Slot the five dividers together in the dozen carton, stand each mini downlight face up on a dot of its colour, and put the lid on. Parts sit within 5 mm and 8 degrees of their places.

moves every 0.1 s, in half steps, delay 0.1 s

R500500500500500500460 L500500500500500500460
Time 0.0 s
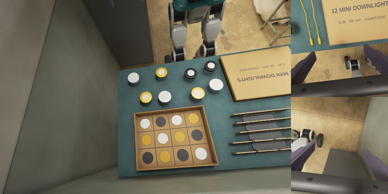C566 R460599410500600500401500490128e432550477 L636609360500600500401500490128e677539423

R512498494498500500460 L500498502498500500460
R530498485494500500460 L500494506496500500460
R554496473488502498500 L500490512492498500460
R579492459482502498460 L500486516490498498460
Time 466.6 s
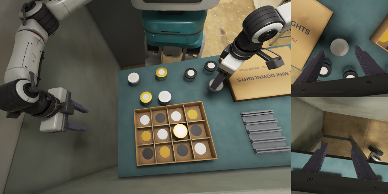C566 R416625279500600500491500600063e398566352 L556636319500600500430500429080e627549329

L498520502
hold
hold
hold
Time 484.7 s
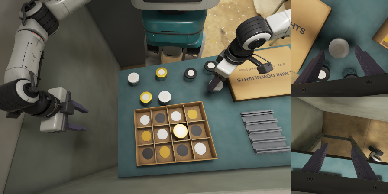C566 R416625279500600500491500600063e398566352 L555641320500600500429500429080e626551327

L510466490
L516448484
L522430480500498500500
L528414474
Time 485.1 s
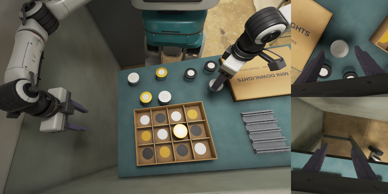C566 R416625279500600500491500600063e398566352 L557632317500600500430500429080e629550331

L529406469e519482534
L528412474e510480526
L524424478
L518444482
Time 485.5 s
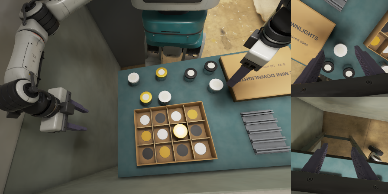C566 R416625279500600500491500600063e398566352 L563612311499600500430499429080e634547338

L512464488
L506484494
hold
hold
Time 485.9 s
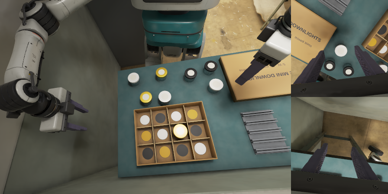C566 R416625279500600500491500600063e398566352 L566606309500600500430500429080e634546340

L494514506
L486532512
L478554520
L472572526
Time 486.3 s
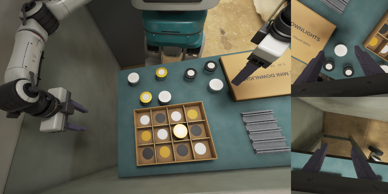C566 R416625279500600500491500600063e398566351 L564611311500600500430500428080e634546339

L471586533e484504476
L469590533
L472584526
L480574520
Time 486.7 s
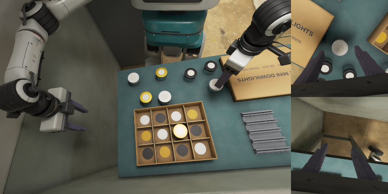C566 R416625279500600500491500600063e398566351 L557629318500600500430501429080e630547333

L490556512
L496540506
L498520500
hold
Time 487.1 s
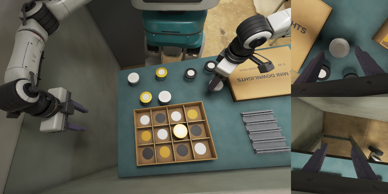C566 R416625279500600500491500600063e398566351 L555641320500600500430500429080e626551327

hold
hold
L504484496
L510468490
L516448484e516482526
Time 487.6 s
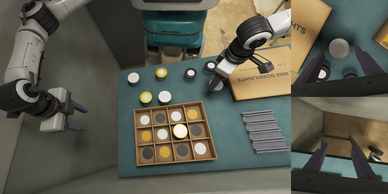C566 R416625279500600500491500600063e398566352 L555639320500600500430500429080e627551328

L522430480
L528414474
L530406471
L528412474
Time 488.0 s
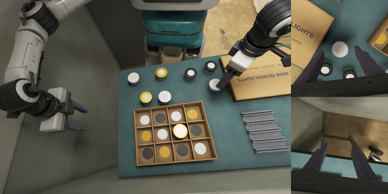C566 R416625279500600500491500600063e398566352 L560625315499600500430500429080e632548335

L524424478
L518444482500500498500e500482510
L512464488
L506482494
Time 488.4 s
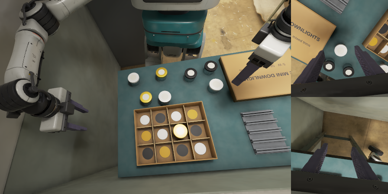C566 R416625279500600500491500600063e398566352 L565608310499600500430500429080e634546340

hold
hold
hold
L494516506
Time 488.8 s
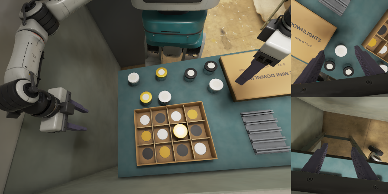C566 R416625279500600500491500600063e398566352 L566606309500600500430500429080e634545340

L486534512
L478554520
L472570526
L469584531
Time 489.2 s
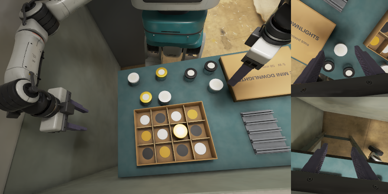C566 R416625279500600500491500600063e398566352 L562615313500600500430500429080e633546338

L469592533e477504468
L474586526e477506468
L480572520
L488556512
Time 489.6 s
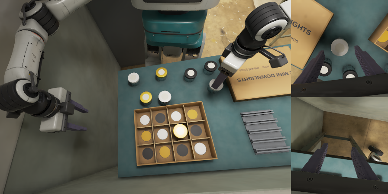C566 R416625279500600500491500600063e398566351 L556634319501600500430500429080e628547331

L494540506
L498520500
hold
hold
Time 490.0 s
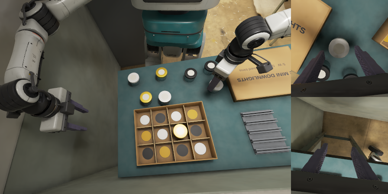C566 R416625279500600500491500600063e398566351 L555641320500600500430500429080e626550327

hold
L506484496500502500500
L510468490
L516446484
L522430480
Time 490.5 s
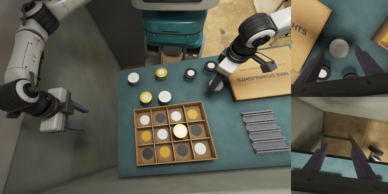C566 R416625279500600500491500600063e398566352 L556637319500600500429500429080e628550329

L528414474e521484536
L530406471e519482534
L528412474e512484526
L524426478
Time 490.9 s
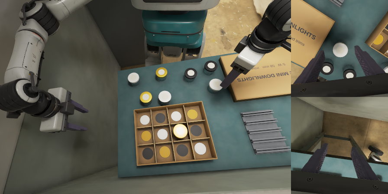C566 R416625279500600500491500600063e398566352 L561619314500600500429500429080e633547337

L516444482
L512464488
L506482494
hold
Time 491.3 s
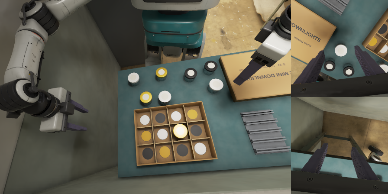C566 R416625279500600500491500600063e398566352 L565606310500600500429500429080e634545340

hold
hold
L494516506
L488534512
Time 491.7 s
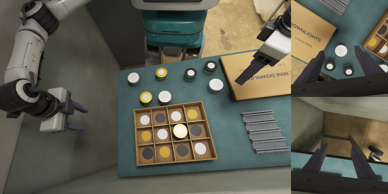C566 R416625279500600500491500600063e398566352 L565606310500600500429500429080e634545340

L480554520
L472570526
L469584531e482502474
L469592533
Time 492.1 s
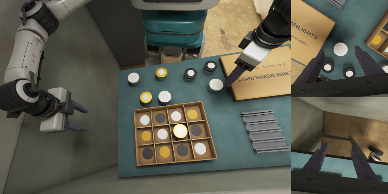C566 R416625279500600500491500600063e398566352 L560619314500600500429500429080e633547336

L474586526
L480574518
L488556510
L494538506
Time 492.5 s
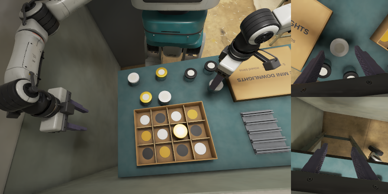C566 R416625279500600500491500600063e398566351 L555637320501600500429501429080e627549329

L500520502
hold
hold
hold
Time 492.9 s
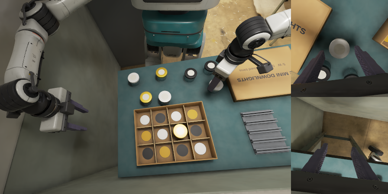C566 R416625279500600500491500600063e398566351 L555641320500600500429500429080e626551327

hold
L504484496
L510466490
L516446484
L522430480
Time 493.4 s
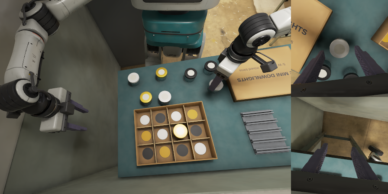C566 R416625279500600500491500600063e398566352 L556637319500600500429500429080e628550329

L526414474
L529406469
L528412474
L524426478
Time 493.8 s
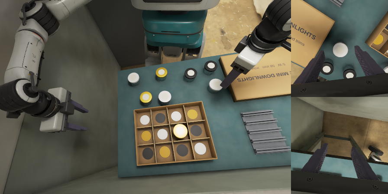C566 R416625279500600500491500600063e398566352 L561619313500600500429500429080e633548337

L516446482e500482510
L510464488
L506482494
hold
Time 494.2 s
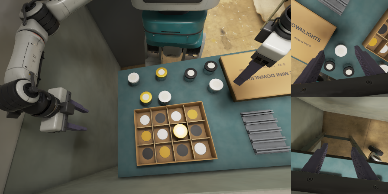C566 R416625279500600500491500600063e398566352 L565606310500600500429500429080e634546340

hold
L500500500
L498502500
L494514506
L488532512
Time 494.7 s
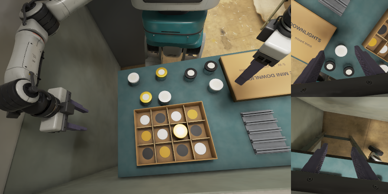C566 R416625279500600500491500600063e398566351 L565606309500600500429500429080e634545339

L480552520
L472570526
L469586531
L469592533e475508466
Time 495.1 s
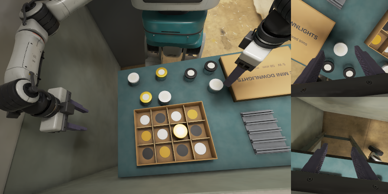C566 R416625279500600500491500600063e398566351 L560619314500600500429500429080e633547336

L474586526e473508466
L480574520e479512470
L488556512
L494538506
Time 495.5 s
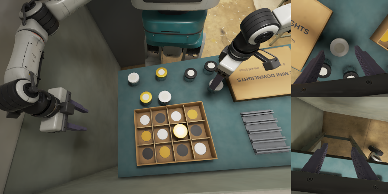C566 R416625279500600500491500600063e398566351 L555637320501600500429501429080e627549329

L498520500
L500506500
hold
hold
L504484494
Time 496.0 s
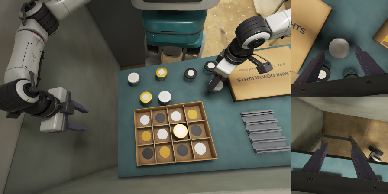C566 R416625279500600500491500600063e398566352 L555641320500600500429500429080e626551327

L510466490
L518446484500498500500
L522430478
L526414474
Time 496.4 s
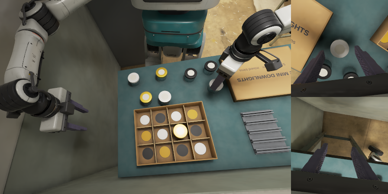C566 R416625279500600500491500600063e398566352 L557634318500600500430500429080e629550331

L530406471e519482534
L528412474e510480526
L524424478
L518446484
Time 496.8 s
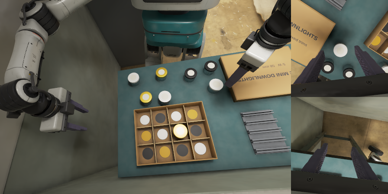C566 R416625279500600500491500600063e398566352 L563614312499600500430499429080e634547338

L512464488
L506482494
hold
hold
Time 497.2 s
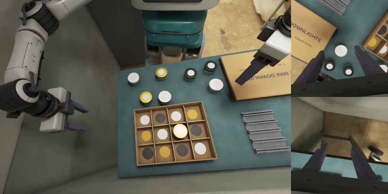C566 R416625279500600500491500600063e398566352 L566606309500600500430500429080e634546340

L494516504
L486534512
L478554520
L472570526e488502482
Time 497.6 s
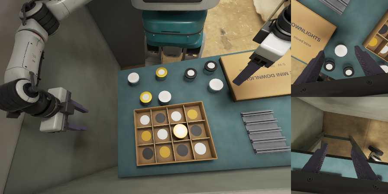C566 R416625279500600500491500600063e398566352 L564609311500600500430500429080e634546339

L469584531
L469592533
L474586526
L480574518
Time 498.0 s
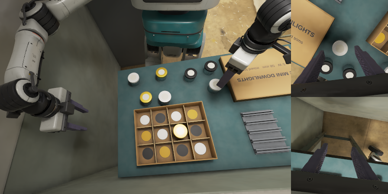C566 R416625279500600500491500600063e398566351 L558627317501600500430500429080e630548333

L488556512
L494538506e488508486
L498520502e494500494
hold
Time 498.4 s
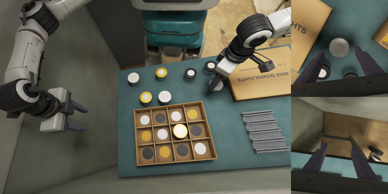C566 R416625279500600500491500600063e398566351 L555640320500600500430500429080e626551327

hold
hold
hold
L504484494
L510466488
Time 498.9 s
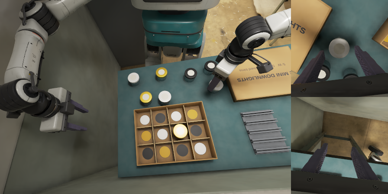C566 R416625279500600500491500600063e398566352 L555641320500600500430500429080e626551327

L516446484
L522430480
L528414474
L530406471
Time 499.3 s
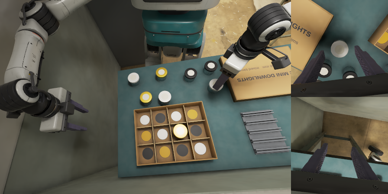C566 R416625279500600500491500600063e398566352 L558630317500600500430500429080e631549333

L526412474e508480524
L522426478
L518446482
L514464488
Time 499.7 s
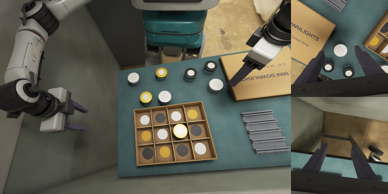C566 R416625279500600500491500600063e398566352 L564611311500600500430500429080e634546339

L506482494
hold
L500500500
hold
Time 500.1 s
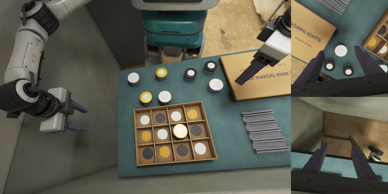C566 R416625279500600500491500600063e398566352 L565606309500600500430500429080e634545339

L500502500
L494514506
L488532512
L480554520
L472572526e490504482
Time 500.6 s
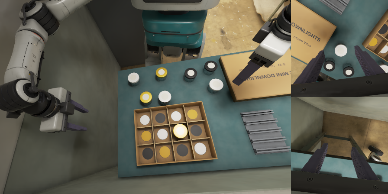C566 R416625279500600500491500600063e398566351 L564609311500600500430500429080e634546339

L469584531e484504474
L469590533e475508466
L474586526
L480574518
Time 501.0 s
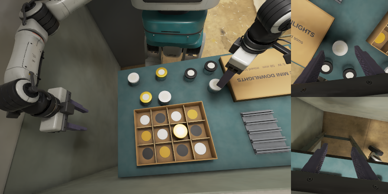C566 R416625279500600500491500600063e398566351 L558627317501600500430500429080e630547333

L488556512
L496540506
L500520502
hold
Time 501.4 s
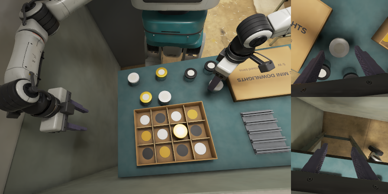C566 R416625279500600500491500600063e398566351 L555640320500600500430500429080e626551327

hold
hold
hold
L504486494
L510468490
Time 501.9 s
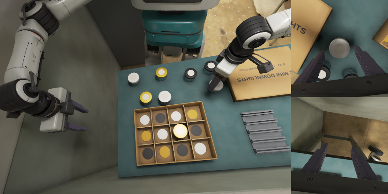C566 R416625279500600500491500600063e398566352 L555641320500600500430500429080e626551327

L516446484
L522428478e519482532
L526414474e521478536
L530406471
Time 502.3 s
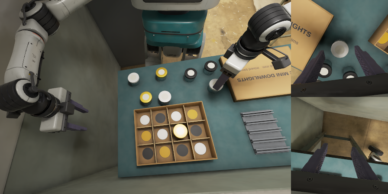C566 R416625279500600500491500600063e398566352 L558630316500600500430500429080e631549333

L528412474
L524426478
L518446484
L512464488
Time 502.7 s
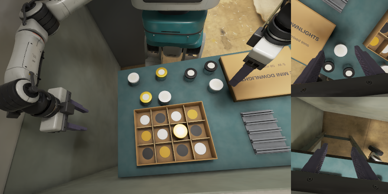C566 R416625279500600500491500600063e398566352 L564611311499600500430500429080e634546339

L506482494
hold
hold
hold
